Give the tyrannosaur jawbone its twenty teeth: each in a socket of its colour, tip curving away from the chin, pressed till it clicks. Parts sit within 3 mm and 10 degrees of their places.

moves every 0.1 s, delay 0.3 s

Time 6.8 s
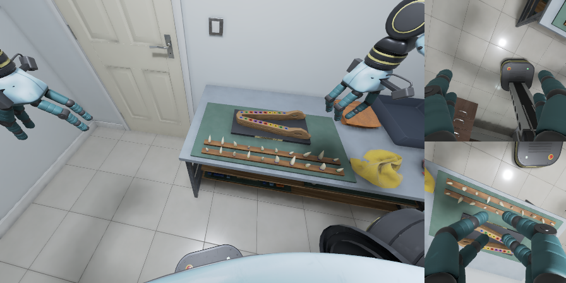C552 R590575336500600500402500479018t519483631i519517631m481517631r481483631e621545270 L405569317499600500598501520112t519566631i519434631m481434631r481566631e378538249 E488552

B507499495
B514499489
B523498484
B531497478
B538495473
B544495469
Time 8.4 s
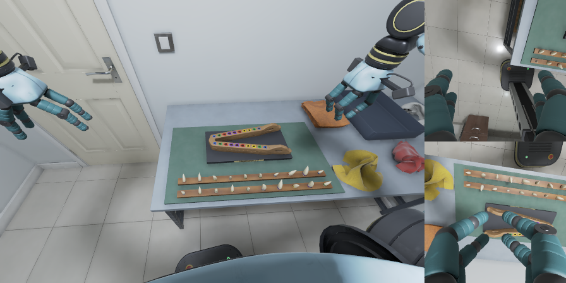C552 R590575335500600500402500479018t519483631i519517631m481517631r481483631e621545270 L405569317499600500598501520112t519566631i519434631m481434631r481566631e379538248 E488552

B532497477
B524497482
B516498488
B508499494
hold
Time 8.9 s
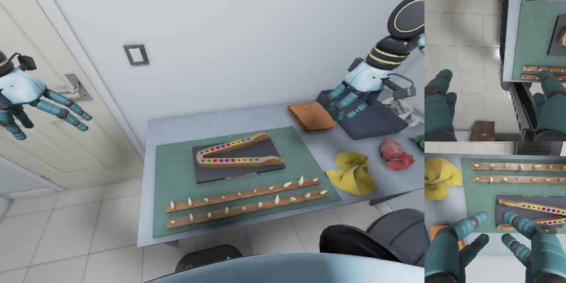C552 R590575335500600500402500479018t519483631i519517631m481517631r481483631e621545269 L405569316499600500598501520112t519566631i519434631m481434631r481566631e378538248 E488552

hold
hold
hold
hold
hold
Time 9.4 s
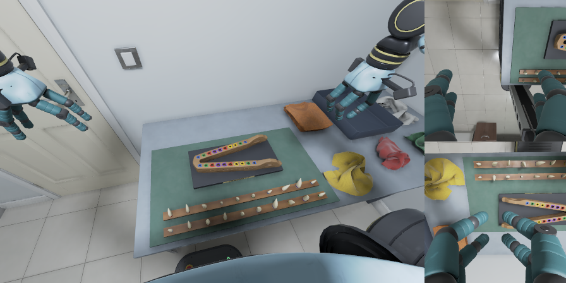C552 R590575335500600500402500479018t519483631i519517631m481517631r481483631e621545269 L405569316499600500598501520112t519566631i519434631m481434631r481566631e378538248 E488552

hold
hold
hold
R498500500501500501500
R493500504503501502500
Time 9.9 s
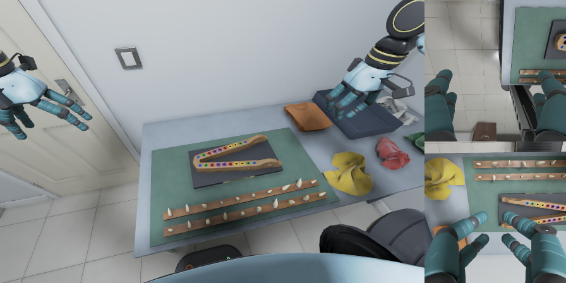C552 R590575335500600500402500479018t519483631i519517631m481517631r481483631e621545270 L405569317499600500598501520112t519566631i519434631m481434631r481566631e378538248 E488552

R487499508507502504500
R480498512510503507500
R473496516514504510500
R466494520516506514500
R459490523519508517500
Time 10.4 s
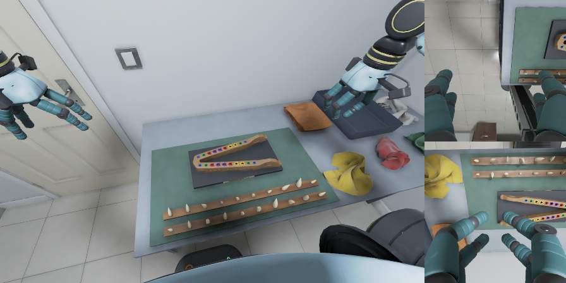C552 R588575337498600503402498480018t519483631i519517631m481517631r481483631e621545270 L405569317499600500598501520112t519566631i519434631m481434631r481566631e378538249 E488552

R454487525521510521500
R452484526523513524500
R455485527523518526500
R464492527522523526500
R480505527519528523500
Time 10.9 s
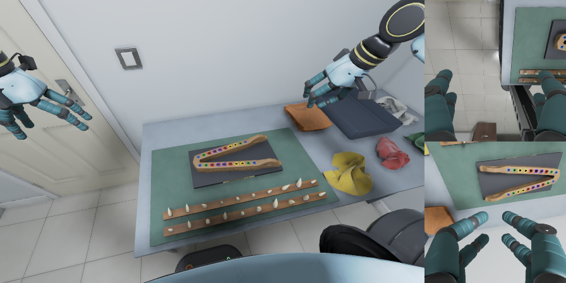C552 R573572347480594528402483487018t519483631i519517631m481517631r481483631e621546269 L405569317499600500598501520112t519566631i519434631m481434631r481566631e378538249 E488552

R497521524516531518500e504513489
R510532519514532514500
R516539512513529511500
R515538504514524510500
R505533498515517511500e504507486
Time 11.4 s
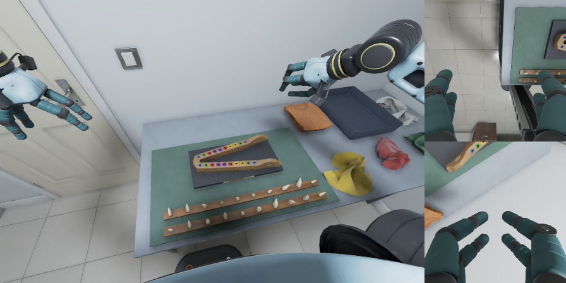C552 R560571360469571563413452511018t519483631i519517631m481517631r481483631e622550266 L405569317499600500598501520112t519566631i519434631m481434631r481566631e378538249 E488552

R486524494516508515500e502487492 Le502501501
R459513489517495520500e500484502 Le501501501
R423502481517478526500e499491512
R387496463513460530500e494502523
R365490438506444530500e489511533
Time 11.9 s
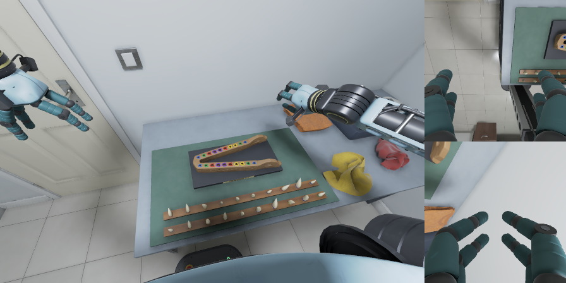C552 R564586364483552584429435526018t519483631i519517631m481517631r481483631e623554260 L405570317499600500598501520112t519566631i519434631m481434631r481566631e378539249 E488552

R362492410497432524500e485518540
R376503384490426513500e479526544
R405517372486426500500e476530544
R439533375486432485500e472533542
R470549390488441473500e469536538
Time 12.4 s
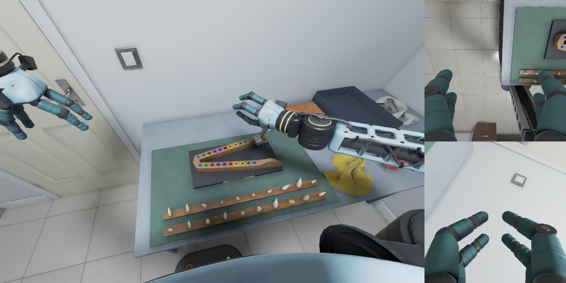C552 R517583346424521562461410482018t519483631i519517631m481517631r481483631e621554270 L405569317499600500598501520112t519566631i519434631m481434631r481566631e378538249 E488552

R495559413493453463500e465535534
R511562440499466457500e465535528
R520560467505478454500e464532525
R523553490510489455500e464530521
R522544508514499457500e464529517
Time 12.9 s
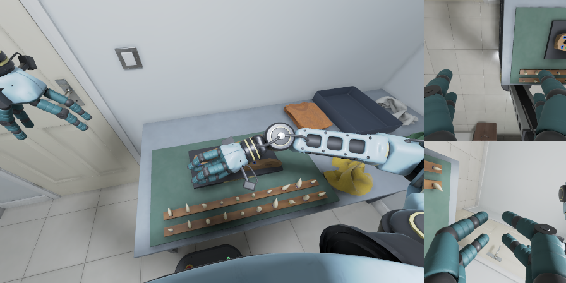C552 R490598294415542470467411469018t519483631i519517631m481517631r481483631e610568287 L405569317499600500598501520112t519566631i519434631m481434631r481566631e379538249 E488552

R520534520517507462500e465528512
R518523527519513466500e468526509
R516514529519517471500e470522507
R513507528519519476500e473519505
R511502524517519481500e476516503
